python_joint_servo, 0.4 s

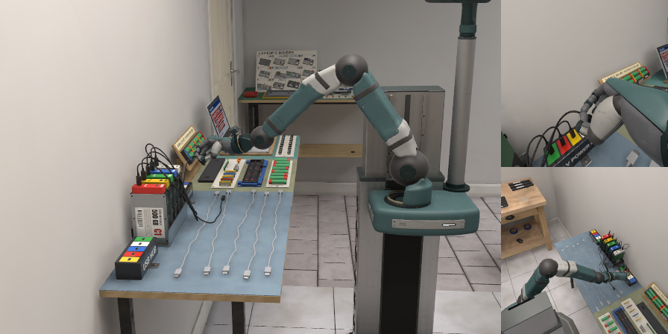R joints 103 26 109 -26 61, -62 -670 149, 36 -77 -53, -84 -51 18, 0, tips 17 38 106, 19 52 108, 6 44 68. Torso joints 494. Base. Camera 1790 -327 681, -95 -8 -29, -8 100 -2
arm.servo_j([1.805, 0.447, 1.900, -0.461, 1.063])
arm.gripper.move(0.000)
arm.move_thumb(0.017, 0.038, 0.106)
arm.move_index(0.019, 0.052, 0.108)
arm.move_middle(0.006, 0.044, 0.068)
torso.move(0.494)
base.move(0.000, 0.000, 0.000)

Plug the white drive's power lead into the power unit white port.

arm.servo_j([1.802, 0.602, 1.856, -0.708, 1.339])
arm.move_thumb(0.019, 0.046, 0.102)
arm.move_index(0.021, 0.044, 0.103)
arm.move_middle(0.006, 0.044, 0.066)
